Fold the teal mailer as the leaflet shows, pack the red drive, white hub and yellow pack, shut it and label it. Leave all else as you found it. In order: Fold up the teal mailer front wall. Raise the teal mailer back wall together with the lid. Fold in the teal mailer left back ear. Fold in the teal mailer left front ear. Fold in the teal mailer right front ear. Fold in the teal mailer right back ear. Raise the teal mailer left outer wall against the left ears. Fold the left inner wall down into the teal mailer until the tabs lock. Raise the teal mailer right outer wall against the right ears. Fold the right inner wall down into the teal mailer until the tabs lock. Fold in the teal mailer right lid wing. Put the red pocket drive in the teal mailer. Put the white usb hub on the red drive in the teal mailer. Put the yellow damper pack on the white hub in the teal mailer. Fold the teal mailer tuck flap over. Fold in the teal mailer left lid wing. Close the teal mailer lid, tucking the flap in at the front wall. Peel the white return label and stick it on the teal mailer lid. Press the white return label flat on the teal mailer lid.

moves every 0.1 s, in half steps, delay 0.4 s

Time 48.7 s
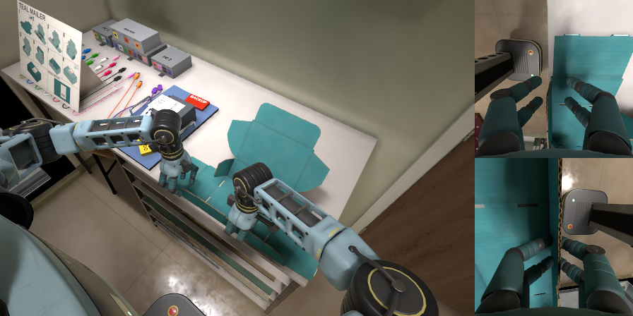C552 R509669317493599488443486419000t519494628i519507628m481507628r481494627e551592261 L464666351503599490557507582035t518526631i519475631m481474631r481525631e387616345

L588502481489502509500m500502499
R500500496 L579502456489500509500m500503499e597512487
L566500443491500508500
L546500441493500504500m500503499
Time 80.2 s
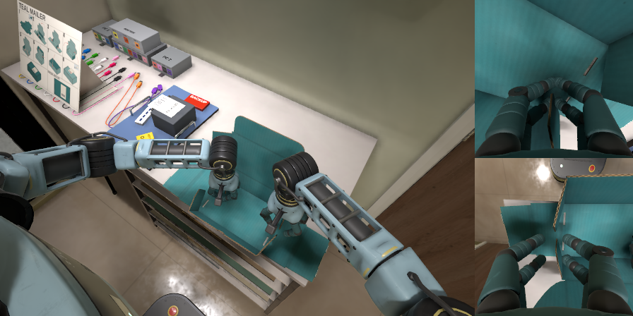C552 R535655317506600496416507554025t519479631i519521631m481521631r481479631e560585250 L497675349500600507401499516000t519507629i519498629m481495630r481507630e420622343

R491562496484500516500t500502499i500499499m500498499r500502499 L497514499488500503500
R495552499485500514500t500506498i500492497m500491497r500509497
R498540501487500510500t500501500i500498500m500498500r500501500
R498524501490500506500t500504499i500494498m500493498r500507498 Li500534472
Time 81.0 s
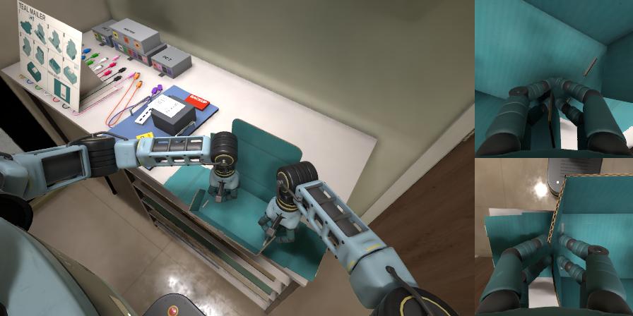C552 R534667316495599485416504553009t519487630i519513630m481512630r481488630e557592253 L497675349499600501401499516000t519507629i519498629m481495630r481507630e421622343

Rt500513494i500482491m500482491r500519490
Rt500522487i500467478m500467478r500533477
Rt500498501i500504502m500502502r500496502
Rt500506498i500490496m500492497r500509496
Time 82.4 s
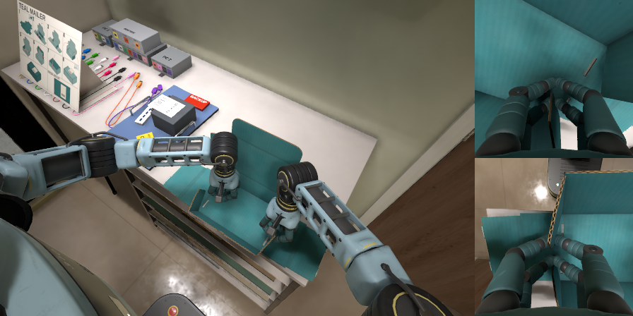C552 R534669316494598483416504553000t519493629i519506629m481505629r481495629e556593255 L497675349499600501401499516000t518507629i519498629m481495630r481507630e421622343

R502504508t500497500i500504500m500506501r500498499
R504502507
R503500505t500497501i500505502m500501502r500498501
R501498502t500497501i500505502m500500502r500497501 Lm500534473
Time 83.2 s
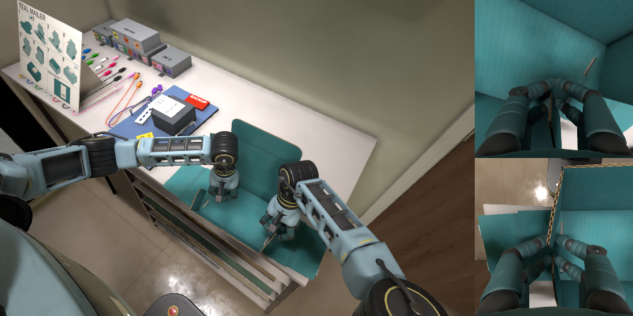C552 R534670318493598482416504554005t519489630i519510629m481509629r481490630e554593257 L497675349499600500401499516000t518507629i519498629m481495630r481507630e421622343

Rt500510496i500485494m500486493r500516493 Lt500497499i500506497m500507497r500492497
Rt500505500i500496500m500498500r500505500 Lt500501500i500500499m500501499r500498499
Ri500497501m500501500r500499500 Lt500491496i500514492m500515492r500483492
Rt499500500i500499500m500495498r500506498 Lt500481489i500528480m500529481r500470481
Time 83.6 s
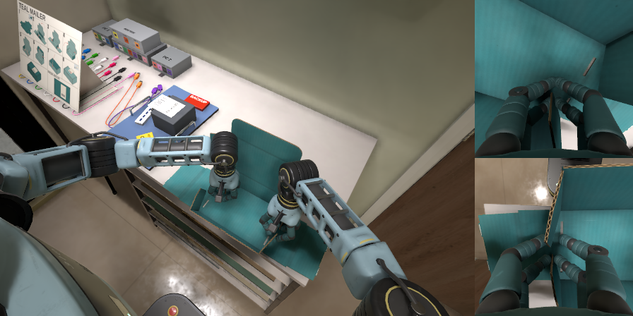C552 R535669318493598483416504553012t519486631i519514631m481507631r481487631e554593256 L497675349499600501401499516000t518507629i519498629m481495630r481507630e421622343

Rt500511494i500483491m500479488r500521489 Lt500476484i500534472m500535473r500464473
Rt500520487i500470479m500467475r500534477 L497512499t500476485r500464474
Rt500522486i500468476m500464471r500537473 Li500534473
Rt500520487i500469477
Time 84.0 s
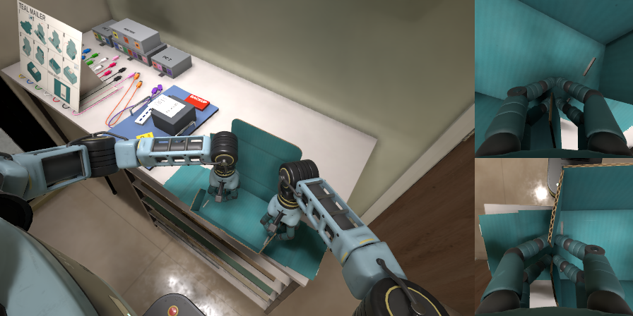C552 R535669318493598483416504553002t519490631i519509630m481506631r481489631e554593256 L497675349499600500401499517000t518508629i519496629m481494629r481509630e421622343

Ri500470478 Lr500465474
Rt500519488
Lt500476486i500535473
hold
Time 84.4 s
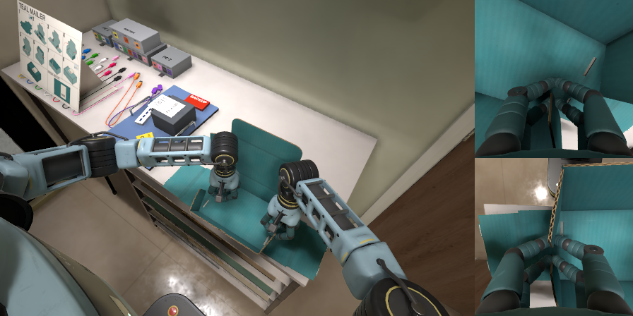C552 R534669318493598483416504553000t519493628i519506628m481504630r481491630e554593256 L497675349499600501401499517000t518506629i519497629m481495629r481508629e421622343

Lt500481490i500528480m500528481r500471481
R500500500502500499500t500514492i500476485m500471479r500530480 Lt500487493i500520487m500521488r500478488
R501502502507498496500t500510495i500482490m500477485r500524486 Lt500480488i500530477m500531478r500468479
R502504503513498490500t500507497i500486493m500481488r500520489e508490490 Lt500477485i500534472m500534473r500465474
R502506503518496487500t500505498i500490495m500484491r500517491 Lt500476485
R500508507523498484500t500504499i500492497m500486493r500515493
R496510509526498485500t499504499i500494497m500489494r500512494
R493514511528500484500t499503499i500496498m500490495r500511495 Li500535472r500465474
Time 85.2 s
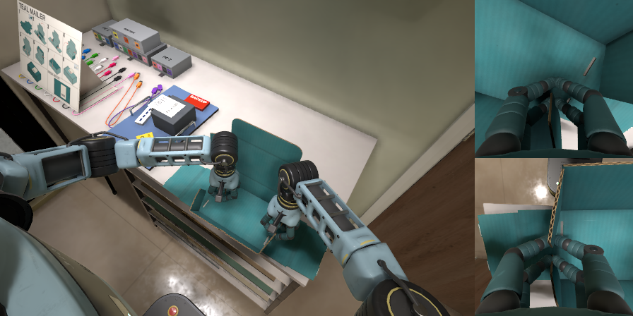C552 R535669318494599484415503553000t519493628i519506628m481504630r481491630e555593256 L497675349499600500401499517000t518507629i519497629m481495629r481508629e421622343

R489516513528498484500t500503499i500497499m500491495r500511495 Lt500476485
R489518513528500484500i500499500m500492496 Lm500534474
R487518514524498486500m500493497r500511496
R489518513521500488500m500494497 Lt500479487i500531476m500532477r500467477
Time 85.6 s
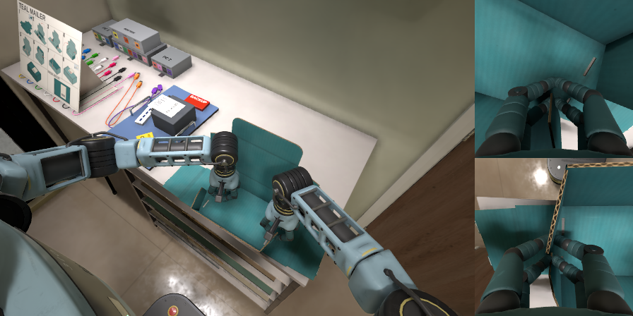C552 R535670319503600496415504553000t518491629i519506628m481503630r481490630e557591253 L497675349499600501401499516000t518507629i519497629m481495629r481507629e421621343

R491516512518498492500t500503499i500499500 Lt500485492i500524484m500525485r500474485
R494516510513500495500 Lt500491496i500515491m500516492r500483492
Rm500494498 Lt500498499i500506497m500507497r500492497
R500512507 Lt500502501i500499500m500502500r500497500
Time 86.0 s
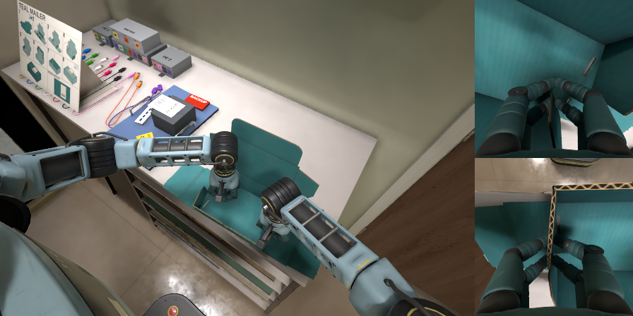C552 R533672320512599510416504553000t518491630i519506628m481503629r481489631e558591251 L497675349499600500401499516000t518507629i519497629m481495629r481508629e421621343

Rm500494498 Lt500491496i500514492m500516492r500483492
Lt500481489i500528480m500529481r500470481
Lt500476484i500534472m500535473r500464473
R505510504t501504499i500494498m500490496r500514494 Lt500476485
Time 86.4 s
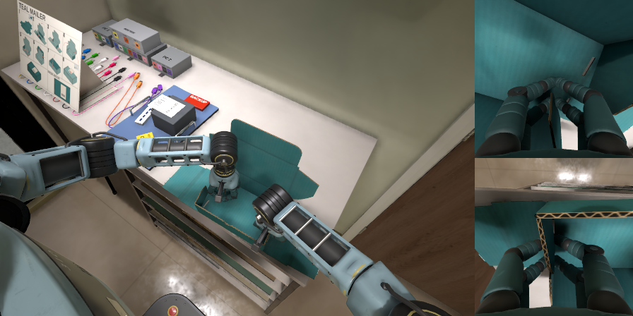C552 R532672321515597518416503554000t518491629i519507629m481503629r481489630e559592250 L497675349499600500401499516000t518508629i519497629m481494630r481508630e421621343

R503506501498498501500t501512494i500482491m500478487r500526486 L500508500i500534473
R499502498498496501500t501521488i500471480m500468475r500537474 L499504498t500477486
R492502491498498501500t500521487i500470479m500466473r500537472 L497502495
R487502482500500500500i500471479r500537472 L493502488498504501500
R477502469500504500500 L485502479498506501500t500476486i500535473
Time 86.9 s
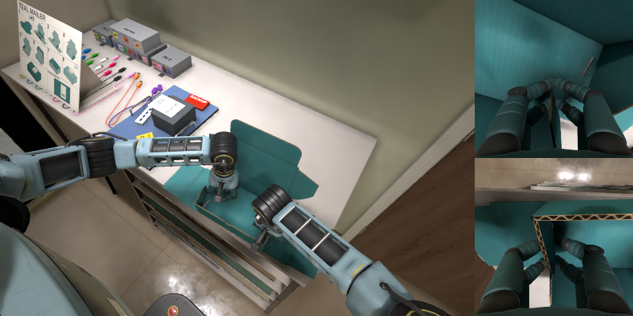C552 R532672321515597518416503554000t518492629i519507629m481503629r481490630e559592250 L496675349499600501401499517000t518506628i519497629m481495629r481508629e421621343

R471502459500506500500t501520488e503500494 L479502468498508501500t500479488i500531476m500532477r500467477
R468502456498508501500e505496493 L477502465498508501500t500485492i500524484m500525485r500474485
R470502460498508501500e503500494 L478502466498508501500t500491495i500515490m500516491r500483491
R477502469e502508492 L483502475t500498499i500506497m500507497r500492497
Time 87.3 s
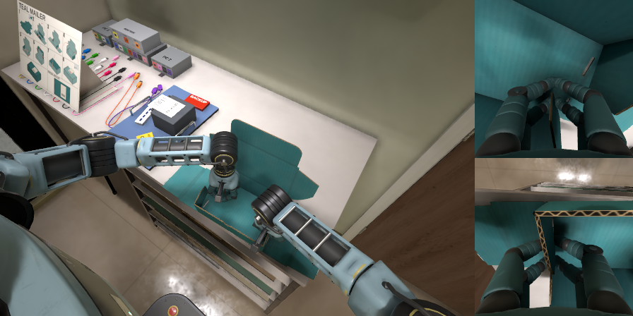C552 R531672321515597518415503553000t518493629i519505628m481503629r481491630e559592249 L496675349499600500402499517000t518506629i519497629m481495629r481507629e421622343

R486502480e500512493 L488502484498506501500t500501500i500500499m500503499r500497499
R491502489500502500500e500512496 Lt500504501i500496501m500499500r500499500
Lt500509501i500489501m500494500r500504500
L498502497t500511501i500485502m500490501r500507501
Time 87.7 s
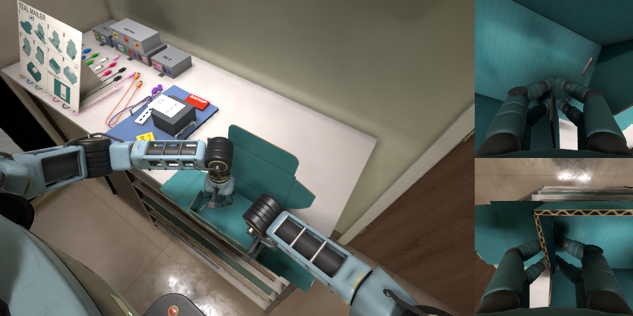C552 R527672314516597517418503557000t518493629i519505628m481503629r481491630e560591247 L493675344499600500402499521000t518507629i519497629m481494630r481508630e418623343

L498502497t500509501i500486501m500490501r500508501
Lt500505501i500488502m500490502r500508502
R498504497 Lt500501500m500492501r500507501
R498506497499500498500e497512499 L497500499i500501500m500501500r500499500
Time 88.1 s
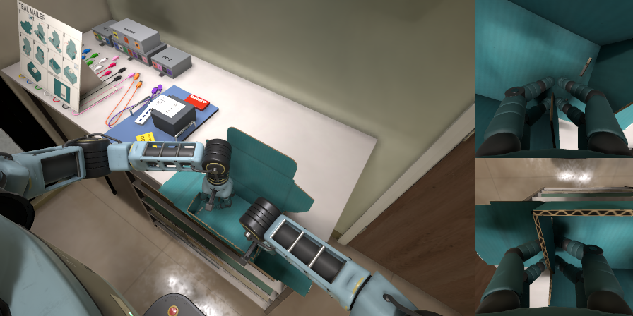C552 R526672313516597517418504558000t518493629i519505628m481503629r481491630e560593246 L492675343499600500403499523005t518513630i519492630m481492630r481510630e416623342

R496508498500500496500e495524499 L497498499t500495498i500510497m500509497r500491497
R496514498502500492500e490542494 L497492499t500489496i500518493m500518493r500482493
R496518498502502487500e484558493 L499480498500502500500t500485494i500523489m500523489r500475488
R496522498502502487500e482560492 L499452498502506499500t500491496i500515493m500515493r500483492
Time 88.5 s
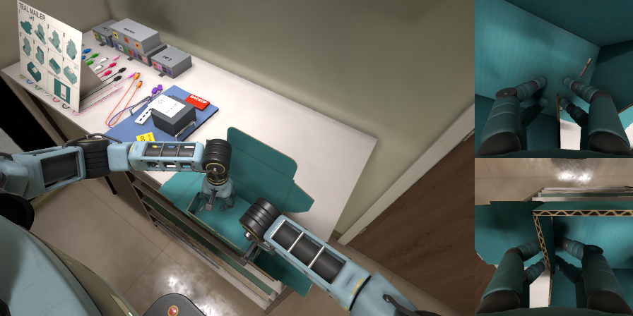C552 R526672313516597517418504558000t518493629i519505628m481503629r481491630e560593246 L492675342499600500403499523021t518520631i519482631m481484630r481516631e416623342

R498522497502504487500e483552494 L497426499501512497500t500507504i500486506m500488504r500510503
R500520496i500472481e486536496 L497406499501518497500t500507504i500485506m500486504r500512503
Rt501521487i500471478r500536474 L496400500501526497500m500485505r500514504
R501516495 L489416497500538500500i500493502m500493502r500509502
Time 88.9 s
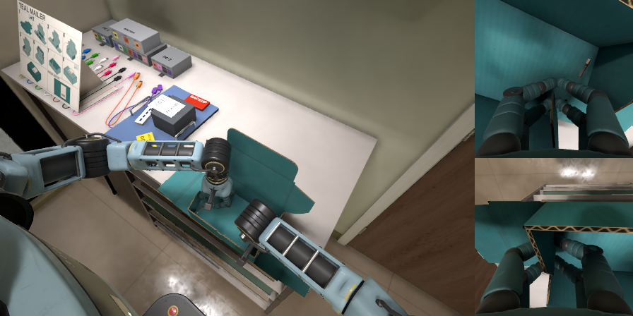C552 R525673313521596518419507558000t518493629i519505628m481503629r481491630e560598245 L492673342498600500403498524000t518509627i519498625m481494627r481508628e416623343

L480438498500552500500m500499500r500501500
L461460497500578500500m500503499r500497499
L444472500500602500500e445458532
L430482504501622502500e430446534
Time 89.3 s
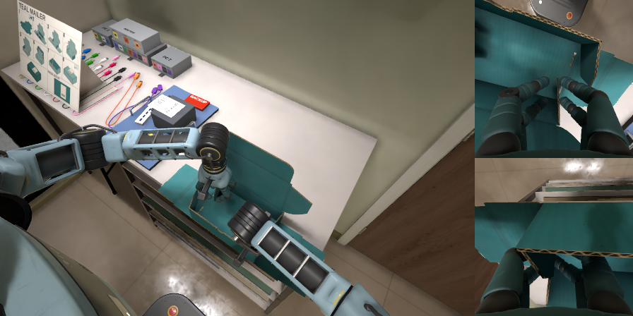C552 R525674313526595518420510560000t518492629i519505628m481503629r481490630e557604245 L491659342500600500406500534015t518516631i519485630m481481632r481519632e416619346

L428486507501630502500e425446530
L433494512502630503500
L442500515504630502500
L448504519505632501500
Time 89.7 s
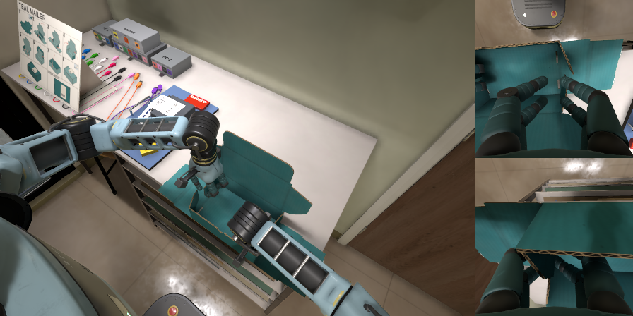C552 R525674313526595519420510560000t518492629i519505628m481503629r481490630e557604245 L485652342501600501430500571016t518516631i519483631m481482631r481518631e411614349

L451508519509636499500
L449512523512636497500
L441516523515630494500
L423522519514618492500
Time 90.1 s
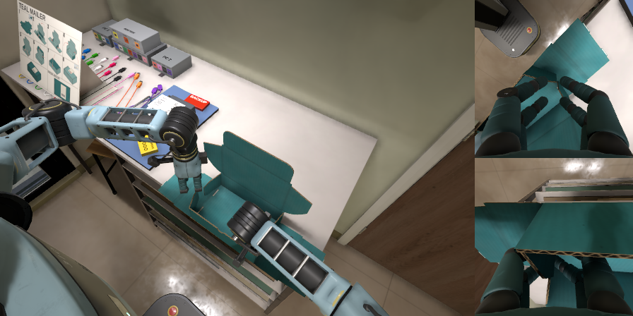C552 R525674313526595519420510560000t518492629i519505628m481503629r481490630e557604245 L474651345501600502495498600016t518516631i519483631m481483631r481517631e399606353

L399532510515604489500
L369548493514592485500
L348562478513584479500
L355574466510574473500
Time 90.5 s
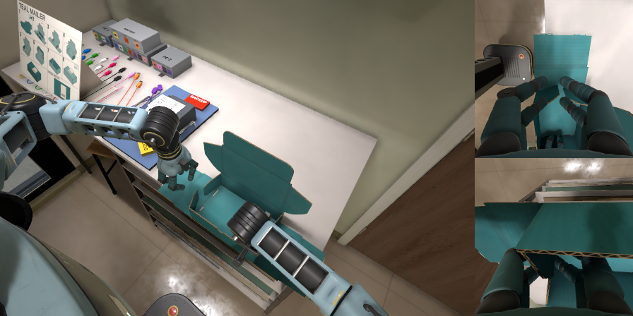C552 R525674313526595519420510560000t518492629i519505628m481503629r481490630e557604245 L465653349507600506564491576016t518516631i519483631m481483631r481517631e388601353

L377582463508566470500
L410592469506556466500
L436600475505548465500
L459600482502538464500
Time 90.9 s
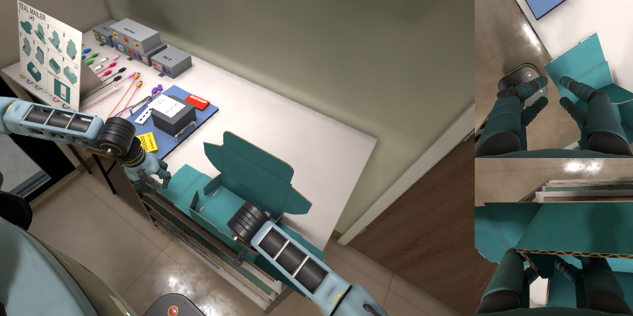C552 R525674313526595518420510560000t518492629i519505628m481503629r481490630e557604245 L444662348520598507592479533017t518516631i519483631m481483631r481517631e364589343

L476596486501530467500
L485586490501522469500
L493560495502514480500
hold
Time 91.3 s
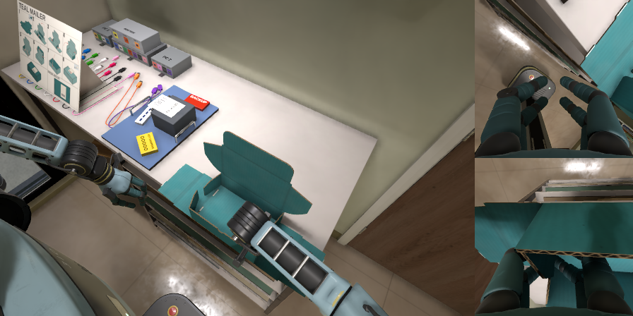C552 R525674313526595519420510560000t518492629i519505628m481503629r481490630e557604245 L430677343539592500592461503017t518516631i519483631m481483631r481517631e353575333

hold
hold
hold
L503494498499500503500t500502500i500498500m500499500r500501500
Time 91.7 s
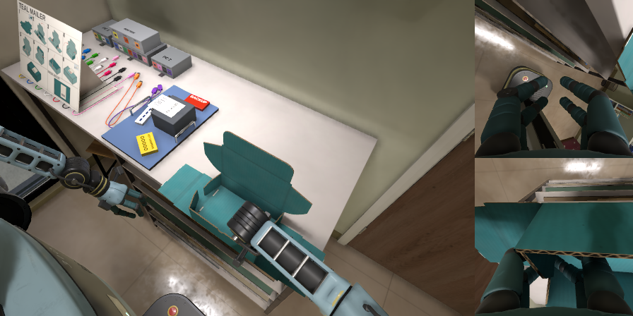C552 R525674313526595518420510560000t518492629i519505628m481503629r481490630e558604244 L427690341553585495585447492017t518516631i519483631m481483631r481517631e354581335

L509470499499496510500t500509500i500491500m500492500r500508500
L514442504499490522500
L520418507502484531500m500493500
L528406512502478536500
L539400515503474533500
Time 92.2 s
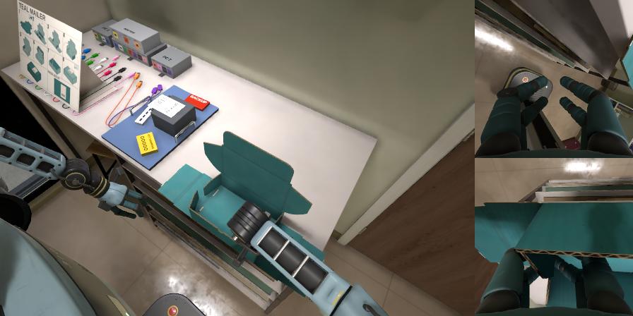C552 R525674313526595518420510560000t518492629i519505628m481503629r481490630e557604245 L427690342553585495584447491017t518517631i519483631m481483631r481517631e354582335

L550402517500470528500
L568406518500468521500
L597410520501464513500
L626414521505460509500
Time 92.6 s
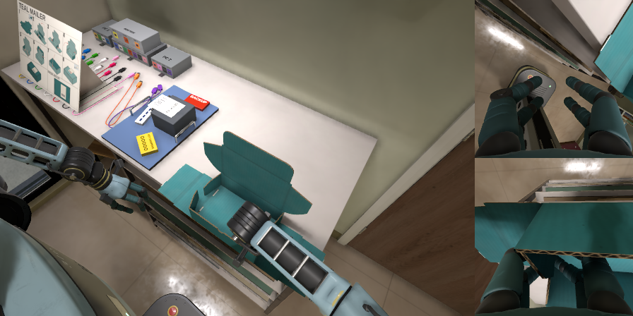C552 R525674313526595518420510560000t518492629i519505628m481503629r481490630e557604245 L429680343541591498591459497034t518525631i519475631m481475631r481525631e353576334

L646420519507458505500
L646430516506454503500e625606575
L626444510506452503500
L596462502500448507500t500495500i500504500m500506500r500495500
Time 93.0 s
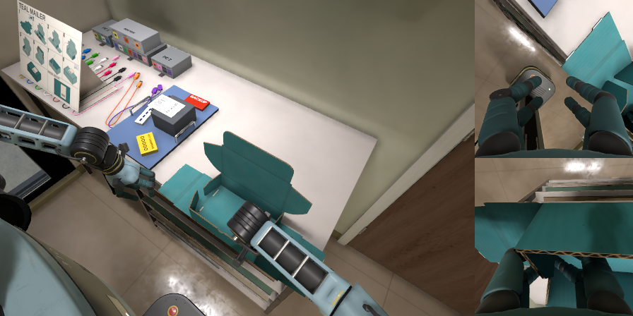C552 R525674313526595518420510560000t518492629i519505628m481503629r481490630e557604245 L439664346528596504595472514035t518525631i519474631m481475631r481525631e355579336

L560482492485442514500
L533500490469434518500i500504500r500495500
L516516488455432522500t500499500i500502500m500503499r500498500
L507528489452438521500t500494498i500510497m500510496r500490497
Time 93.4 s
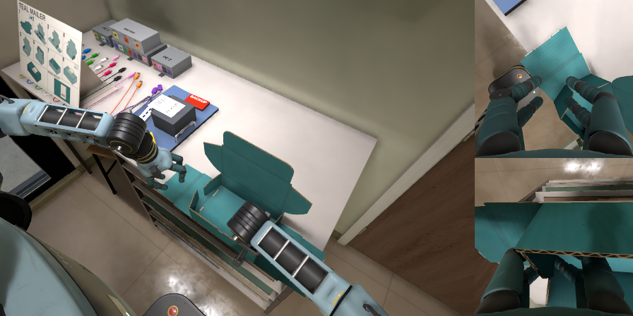C552 R525674313526595518420510560000t518492629i519505628m481503629r481490630e557604245 L461653350523596513589474536035t518525631i519474631m481475631r481525631e373596348

L504540491462456518500t500499500i500501500m500502500r500498500
L502554492476474510500t500495499i500508498m500508498r500492498
L501566495489488504500t500502501i500498501m500495501r500504501
L510568497i500498501m500496501
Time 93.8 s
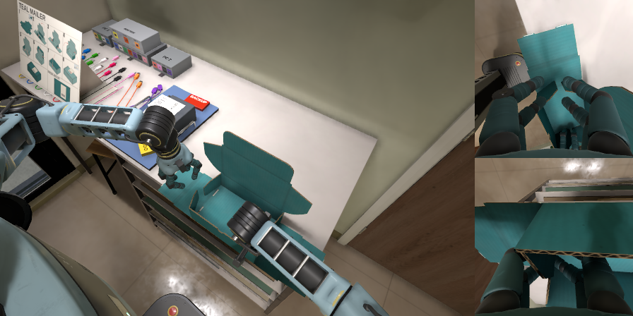C552 R525674313526595518420510560000t518492629i519505628m481503629r481490630e557604245 L469651349510599506573488567026t518521631i519478631m481480631r481520631e387603352

L530554499
L554534494498500501500m500497501
L572518481496500505500
L576506463494500506500
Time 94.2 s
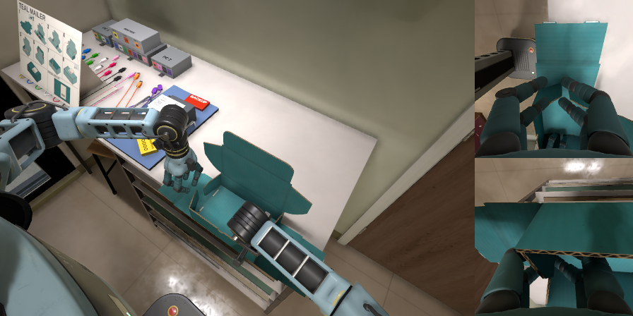C552 R525674313526595518420510560000t518492629i519505628m481503629r481490630e557604245 L469659347503599489558507581017t518517630i519484630m481486630r481515630e391607351

L568502446494500506500
L551500437495502503500
L531500442
L517498458
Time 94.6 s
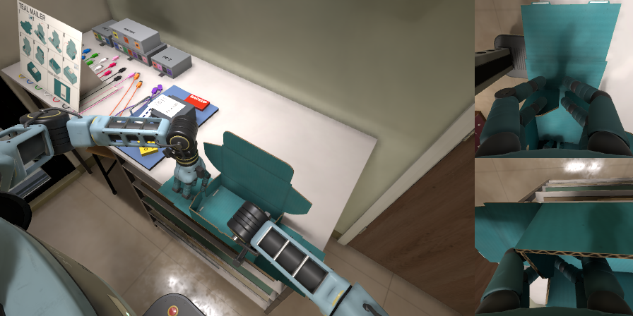C552 R525674313526595518420510560000t518492629i519505628m481503629r481490630e557604245 L475667346502599488558509581022t518519631i519481631m481481631r481519631e398611351

L505498476
L500488500
L491466533
L485448562503498498500
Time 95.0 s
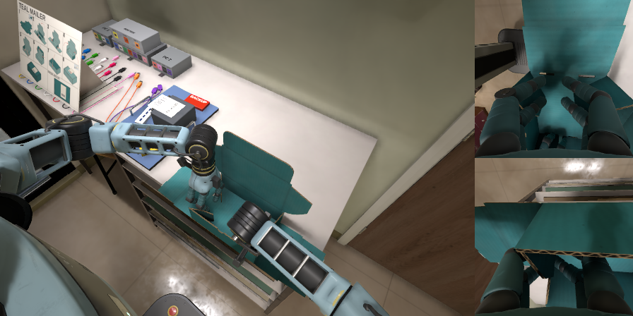C552 R525674313526595518420510560000t518492629i519505628m481503629r481490630e557604245 L484667338500599485558513581022t518519631i519481631m481481631r481519631e408614350

L478446578507498496500
L472458579515498489500
L467474570529496474500
L463486556544492460500
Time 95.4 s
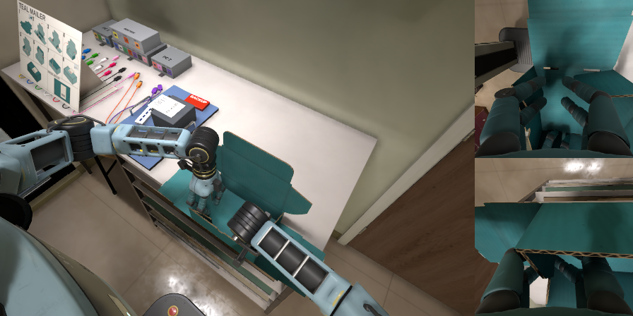C552 R525674313526595518420510560000t518492629i519505628m481503629r481490630e557604245 L484665337500599484558513580023t518519631i519481631m481481631r481520631e409614350

L465494544551490452500
L472502528548492456500
L483522515533496469500
L493540504
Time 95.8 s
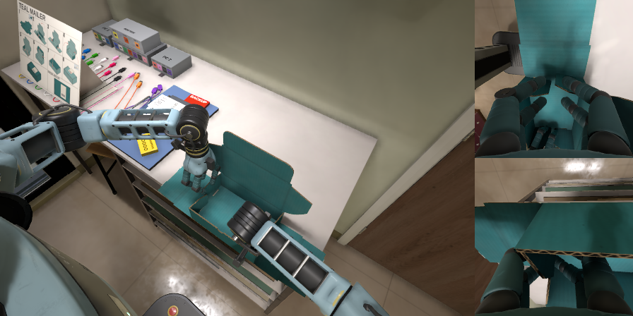C552 R525674313526595518420510560000t518492629i519505628m481503629r481490630e557604245 L480658350506599491557504582023t518519631i519481631m481481631r481520631e401609352

L500558496
L507558484
L517544462
L534526443501500502500
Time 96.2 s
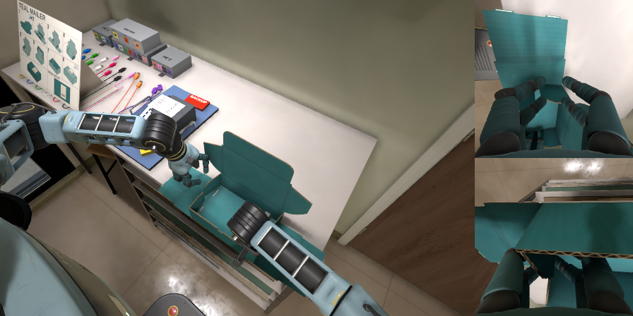C552 R525674313526595518420510560000t518492629i519505628m481503629r481490630e557604245 L476658356529594518550469581023t518519631i519481631m481481631r481520631e384606349

L553510436501500506500
L567502445502500511500
L576498463
L571498479502502508500
